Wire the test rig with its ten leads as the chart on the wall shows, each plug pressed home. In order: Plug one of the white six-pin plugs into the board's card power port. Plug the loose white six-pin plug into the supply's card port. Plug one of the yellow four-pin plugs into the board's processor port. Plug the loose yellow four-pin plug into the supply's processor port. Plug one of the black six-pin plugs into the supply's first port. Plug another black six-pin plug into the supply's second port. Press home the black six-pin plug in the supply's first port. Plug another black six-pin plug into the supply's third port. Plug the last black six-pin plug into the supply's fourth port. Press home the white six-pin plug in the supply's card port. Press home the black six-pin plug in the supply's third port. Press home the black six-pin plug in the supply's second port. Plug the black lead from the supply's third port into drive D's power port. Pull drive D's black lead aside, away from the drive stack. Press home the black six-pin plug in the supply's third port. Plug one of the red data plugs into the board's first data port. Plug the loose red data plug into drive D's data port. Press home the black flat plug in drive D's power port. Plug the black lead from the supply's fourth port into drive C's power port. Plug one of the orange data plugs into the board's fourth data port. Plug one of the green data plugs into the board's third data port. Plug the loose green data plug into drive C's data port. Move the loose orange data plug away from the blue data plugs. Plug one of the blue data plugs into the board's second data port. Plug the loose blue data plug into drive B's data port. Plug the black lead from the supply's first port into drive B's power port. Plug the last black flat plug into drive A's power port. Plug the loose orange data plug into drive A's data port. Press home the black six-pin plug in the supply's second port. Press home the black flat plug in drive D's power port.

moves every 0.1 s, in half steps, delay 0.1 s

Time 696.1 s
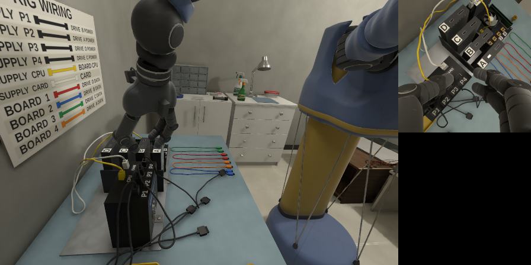C524 R467552354483593532571489569030t500471675i515523677m485523677e594442323

R483506503473514473500t500499502i500505502m500505502
R487504501479510479500t500499501i500504501m500504501
hold
Ri500502500m500502500
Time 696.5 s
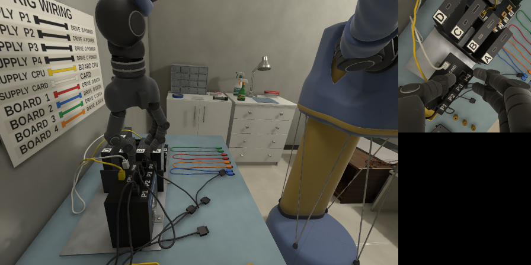C524 R464554354502598518575486565031t500472676i515526678m485526678e572431342

hold
hold
hold
hold
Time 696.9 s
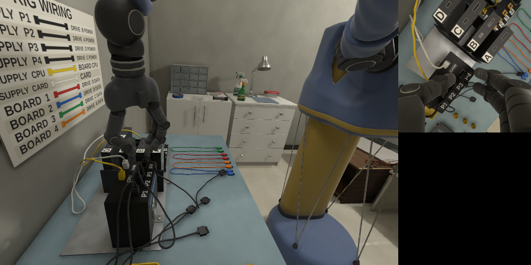C524 R464554353502598518575487565032t500472676i515527678m485527678e570430343

hold
R501498501
hold
hold
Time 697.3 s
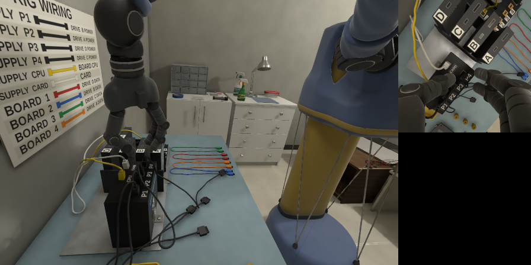C524 R464555354502598518575487565032t500472676i515527678m485527678e570430343

hold
R506516503t500504500i500496500m500496500
R507532502500502500500t500503499i500497499m500497499
R504532501t500512496i500491497m500490497
R503522503t500503499i500497499m500497499
